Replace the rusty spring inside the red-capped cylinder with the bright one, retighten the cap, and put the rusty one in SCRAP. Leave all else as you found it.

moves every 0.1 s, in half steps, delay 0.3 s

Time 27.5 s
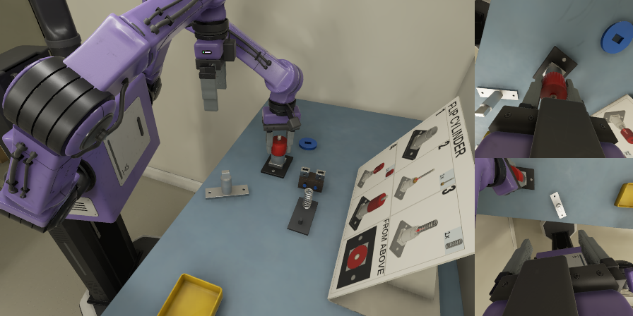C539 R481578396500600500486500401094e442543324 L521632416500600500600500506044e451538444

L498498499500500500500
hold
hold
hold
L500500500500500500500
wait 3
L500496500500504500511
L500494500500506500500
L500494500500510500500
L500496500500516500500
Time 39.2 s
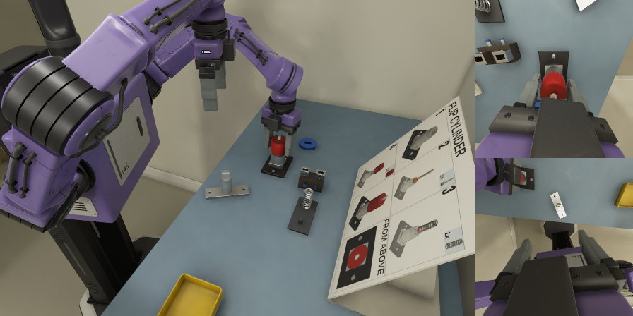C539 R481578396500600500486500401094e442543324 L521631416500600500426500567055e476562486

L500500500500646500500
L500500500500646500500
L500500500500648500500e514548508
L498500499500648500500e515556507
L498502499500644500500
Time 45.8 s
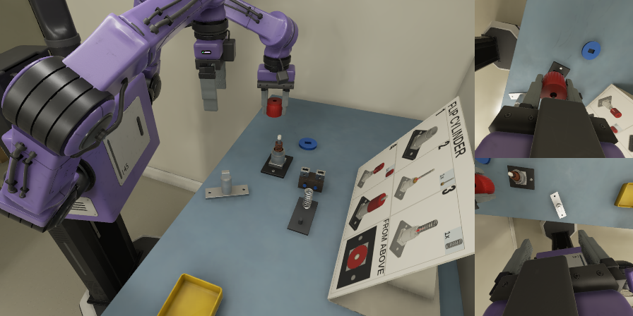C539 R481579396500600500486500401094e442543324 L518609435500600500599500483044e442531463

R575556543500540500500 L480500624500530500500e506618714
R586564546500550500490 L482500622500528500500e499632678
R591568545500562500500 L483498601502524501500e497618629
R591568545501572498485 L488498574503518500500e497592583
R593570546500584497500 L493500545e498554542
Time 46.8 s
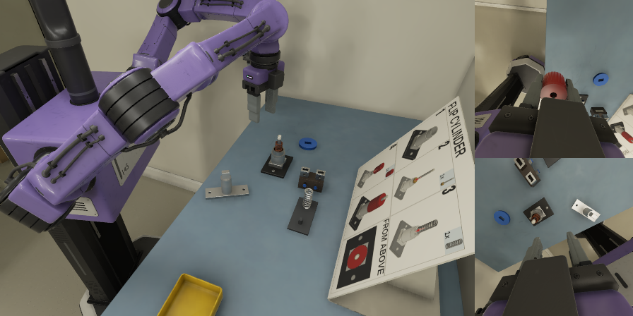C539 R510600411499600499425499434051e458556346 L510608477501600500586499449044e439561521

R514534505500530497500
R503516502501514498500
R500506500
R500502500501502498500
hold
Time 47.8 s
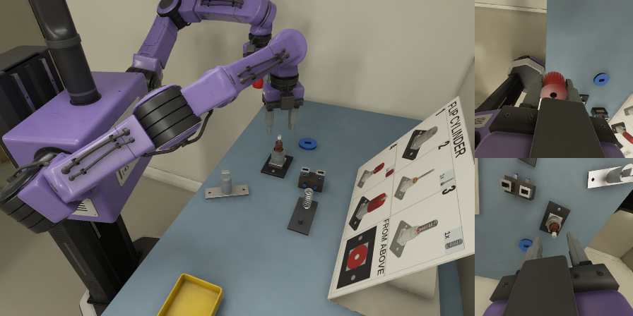C539 R521615416500600500401500484051e463566356 L510608477500600500586500449044e439561521

R500566500500500500497
R500562500
R499550502
R497530500
hold
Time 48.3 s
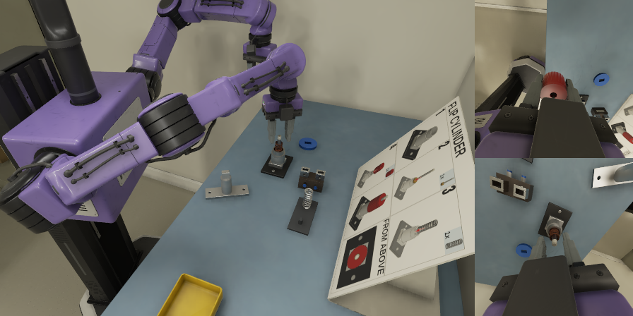C539 R521624417500600500401500484036e465569354 L510608477500600500586500449044e439561521

hold
R500500500
R500500500500500500464
hold
hold
hold
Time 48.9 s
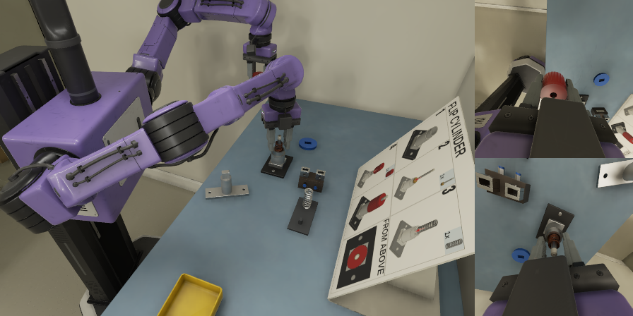C539 R521629417500600500401500484036e466571352 L510608477500600500586500449044e439561521

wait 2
R500482500
R500460500
R500434500
R498418499
R498410499
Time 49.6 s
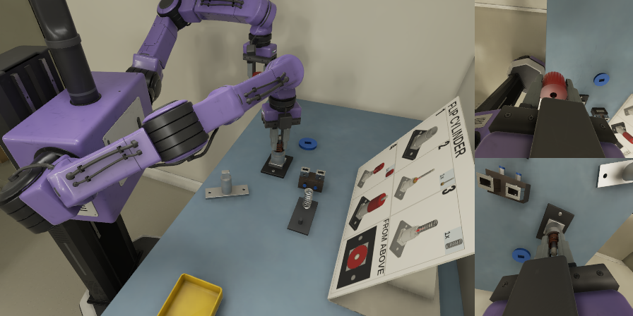C539 R521628417500600500401500484019e466571353 L510608477500600500586500449044e439561521

R496408495
R484422468
R469440438
R452468405
R443488388
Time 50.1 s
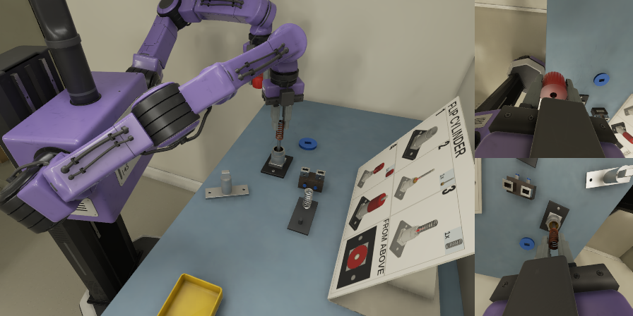C539 R521610416500600500401500484019e463565356 L510608477500600500586500449044e439561521

R437502378
R436506377e457476363
R436506377
R436506377
R436508377
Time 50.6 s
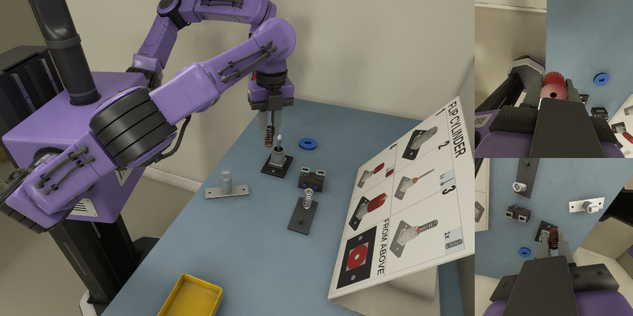C539 R510605395501600501401501484019e458556333 L510608477500600500586500449044e439561521

R436508377
R436508377
R436508377
R436508380
R436508380
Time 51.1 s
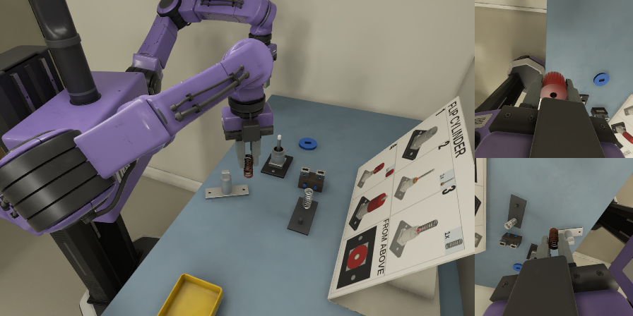C539 R496606369501600501401501484019e445555306 L510608477500600500586500449044e439561521

R437508378
R436506377
R436506377
R436508377
R437516378e415598447
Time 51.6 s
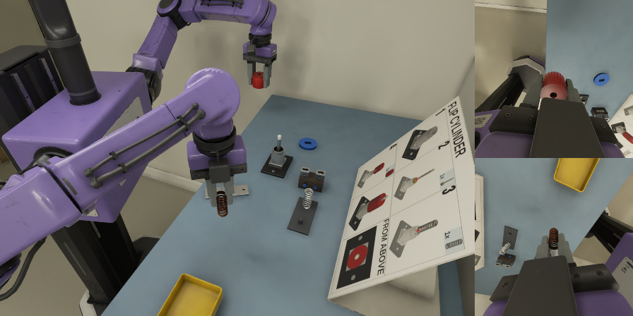C539 R482607343501600501401501484019e425562285 L510608477500600500586500449044e439561521

R441528386e424614454
R451554409e442614468
R466576436
R480580467
R493566487
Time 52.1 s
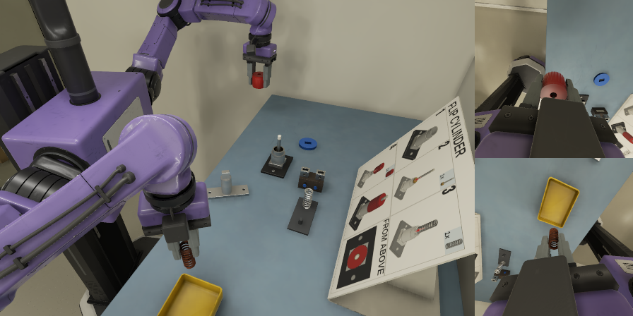C539 R469611317501600501401501484019e405580272 L510608477500600500586500449044e439561521

R497538498
hold
R500504500
hold
R500500500
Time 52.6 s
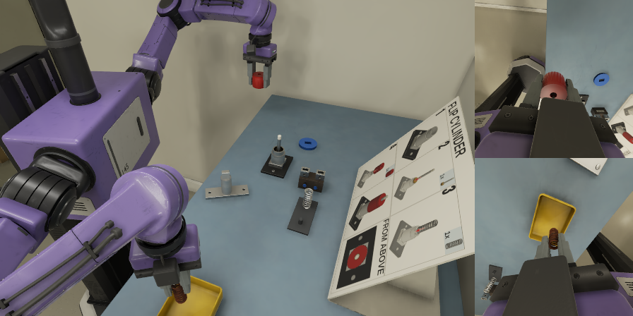C539 R466624311500600500401500484019e398595270 L510608477500600500586500449044e439561521

R500502500
R500514500
R500528500
R500542500
R498548499
R500546500
R500538500
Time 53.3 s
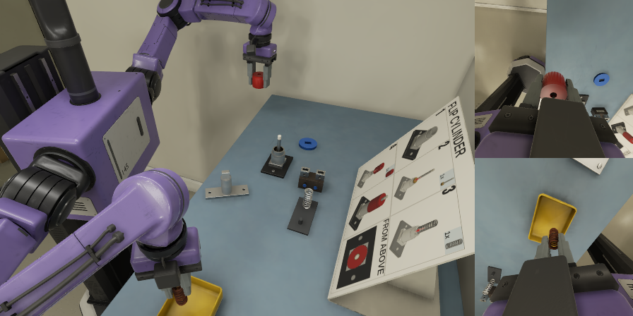C539 R466626311500600500401500484019e397596269 L510608477500600500586500449044e439561521

R499526502
R500514500500500500527
hold
hold
hold
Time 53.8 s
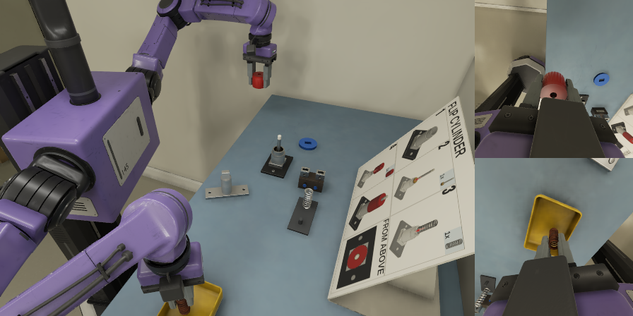C539 R466635311500600500401500484019e396600269 L510608477500600500586500449044e439561521

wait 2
R500480500
R500458500
R505426504
R513406513
R539410535
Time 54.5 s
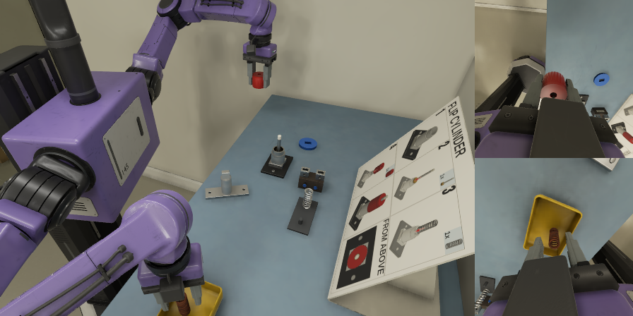C539 R466634311500600500401500484046e396600269 L510608477500600500586500449044e439561521

R563432559500500500503
R585464580
R596486592
R601498595
R602502596e615444561
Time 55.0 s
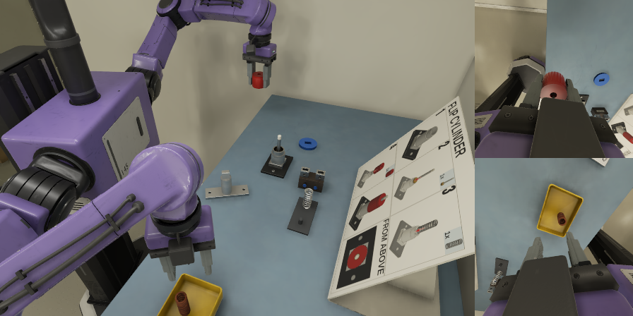C539 R473618317500600500401500484049e404585271 L510608477500600500586500449044e439561521

R601502595e613460567
R601502595501500498503e611472573
R601502595e605478581
R601502595
R601504595502500497500
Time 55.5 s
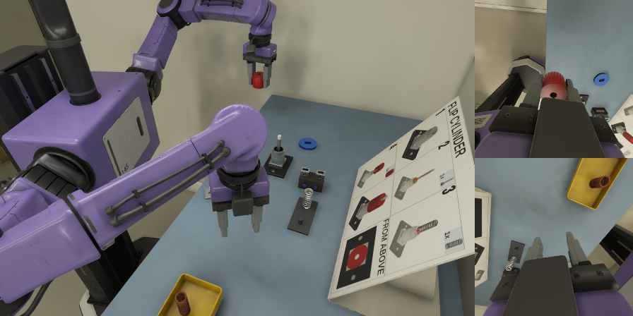C539 R495616338499600499401499484050e428567283 L510608477500600500586500449044e439561521

R602504594
R602504594
R600506592501500498503
R594516588
R583530576
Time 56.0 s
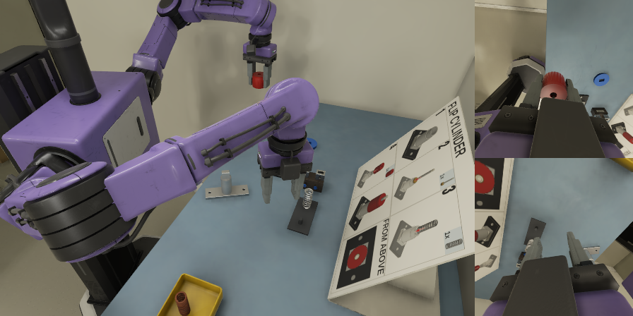C539 R516616358499600500401499484052e450564303 L510608477500600500586500449044e439561521

R557542551
R532544524
R511532506
R504518498
hold
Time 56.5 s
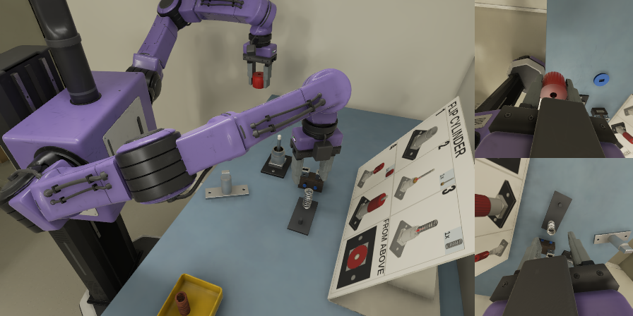C539 R534621374499600500401499484055e464568327 L510608477500600500586500449044e439561521

hold
R500502500
hold
hold
hold
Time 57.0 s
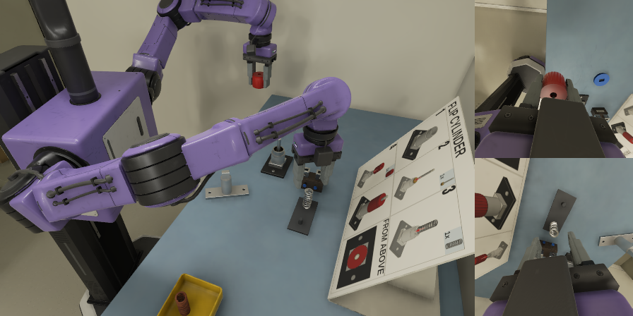C539 R535625375500600500401500484055e465571327 L510608477500600500586500449044e439561521

R500512500
R500524500500500500491
R498542499
R498548499500500500490
R498546499
R500536500
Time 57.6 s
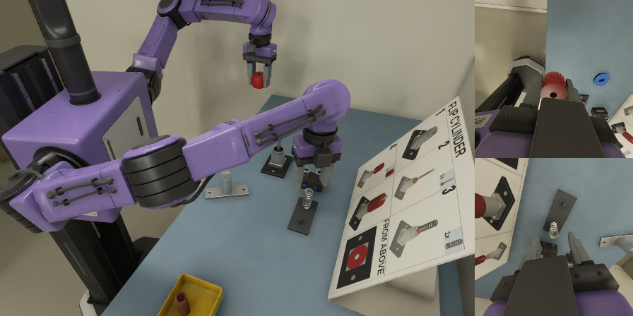C539 R535626375500600500401500484047e466571327 L510608477500600500586500449044e439561521

R500522500
hold
hold
hold
R500500500500500500463
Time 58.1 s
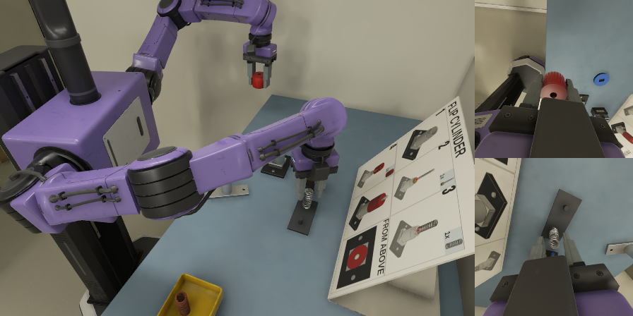C539 R535635375500600500401500484037e467575325 L510608477500600500586500449044e439561521

hold
hold
hold
hold
hold
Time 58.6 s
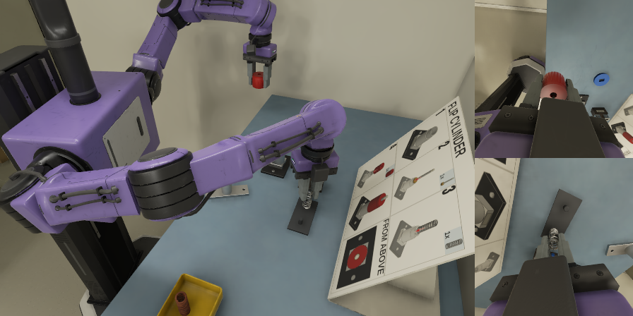C539 R535636375500600500401500484019e467575325 L510608477500600500586500449044e439561521

R500480500
R500458500
R499422502
R495398506
R490382525
R482384549
R472410582
R464442609
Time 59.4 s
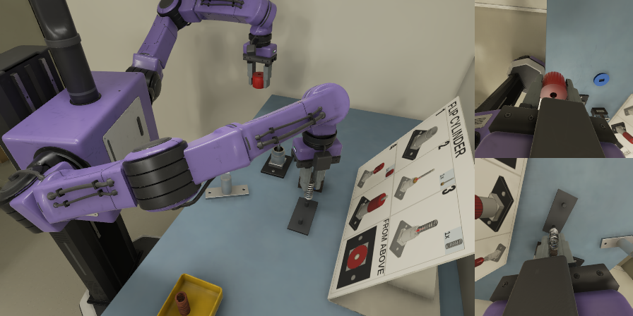C539 R534625375500600500401500485019e465571327 L510608477500600500586500449044e439561521

R459468625
R458478629
R457484628
R460490618
R469506590
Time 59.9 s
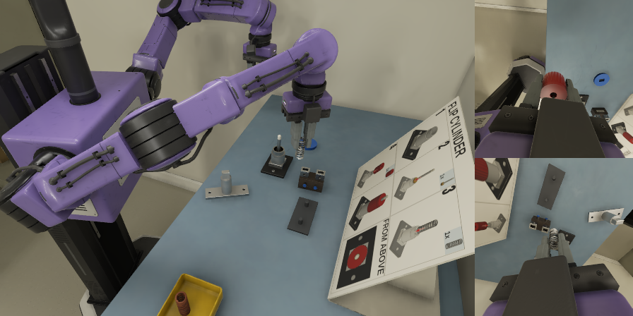C539 R529607392500600500401500484019e463563341 L510608477500600500586500449044e439561521

R482516557
R492518527
R495512509
R499504502
hold
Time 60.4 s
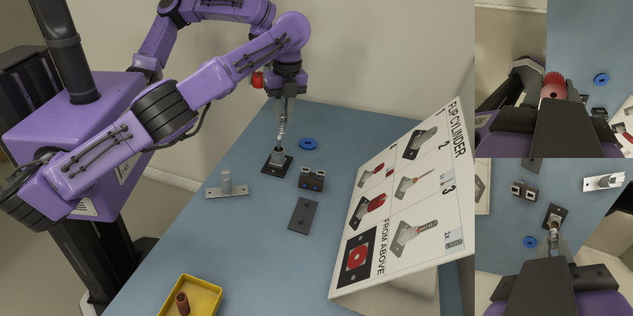C539 R521606415500600499401500484019e462565357 L510608477500600500586500449044e439561521

hold
hold
R498510499
R498520499
R498532499
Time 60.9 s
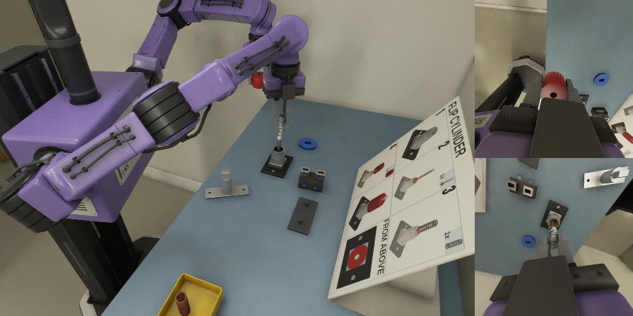C539 R521608417500600500401500484019e463565358 L510608477500600500586500449044e439561521

R500538500
R500548500
R500556500
R500564500
R500564500
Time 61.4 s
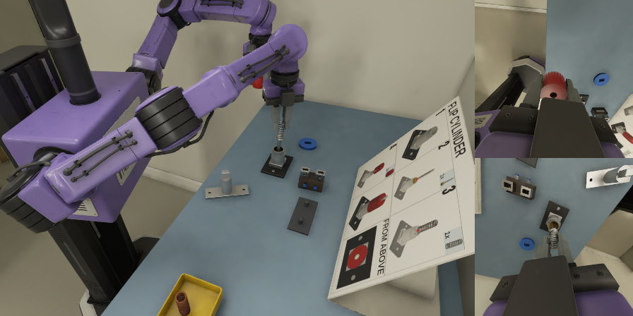C539 R521613417500600500401500484019e464567356 L510608477500600500586500449044e439561521

R500556500
R498544499
R498528499
R498514499501500498519
R500504500
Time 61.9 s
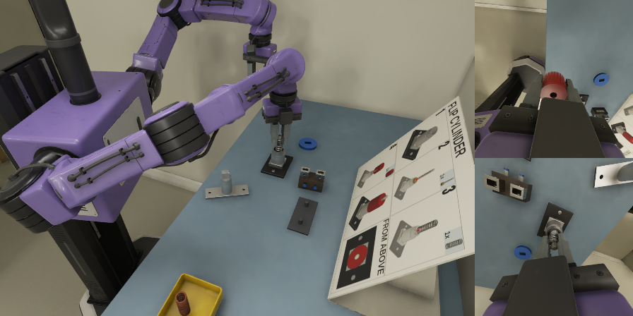C539 R521626417500600500401500485019e467572353 L510608477500600500586500449044e439561521

hold
hold
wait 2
R498482499
R498458499
R498424499
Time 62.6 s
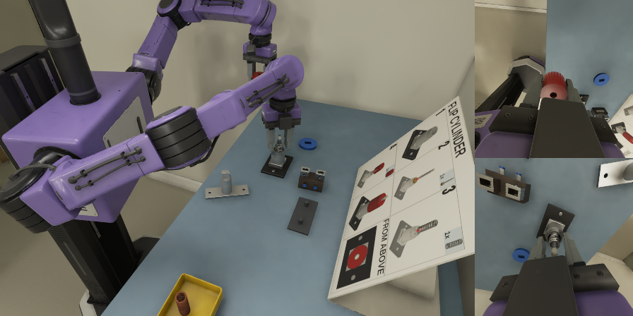C539 R521629417500600500401500485038e468573351 L510608477500600500586500449044e439561521

R498404493 L500498497500498500500
R488404463 L502498481500496500500e510498493
R478422427 L505500461500490500500e524498488
R467452392 L512500429500482500500e542490475
R462478372 L518500401500476500500e551472453
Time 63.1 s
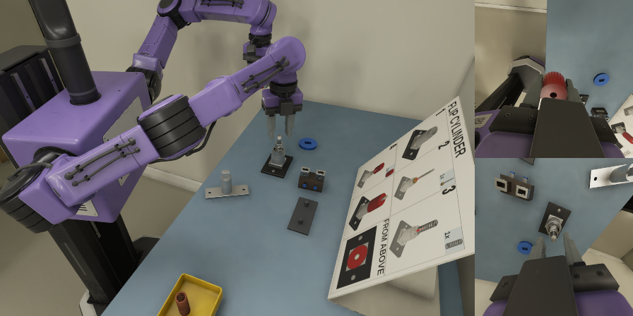C539 R521616416500600500401501484038e465569353 L510608477500600500586500449044e439560521

R458494364 L522502380500472500500e555454431
R458500364 L523502371498470499500
R457500366 L524502367498468499500
R457502366 L522502366498466499500
R459502370 L524502364498466499500
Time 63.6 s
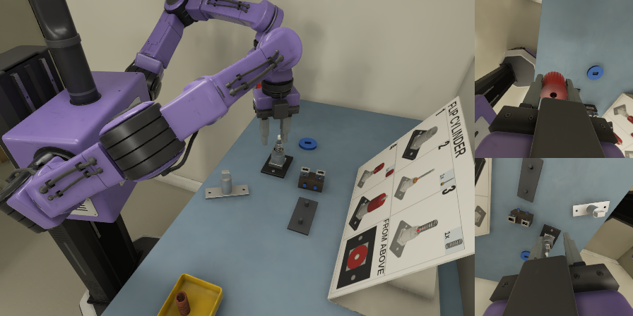C539 R513608393501600501401501484038e460560331 L513609459499600501593501463044e448556514

R461502377 L524502367498466499500e541470388
R469500403 L524510374498468499500
R475500430 L521518387498472499500e526482391
R486502462 L515528421498480496500e510482412
L510530455e503488444
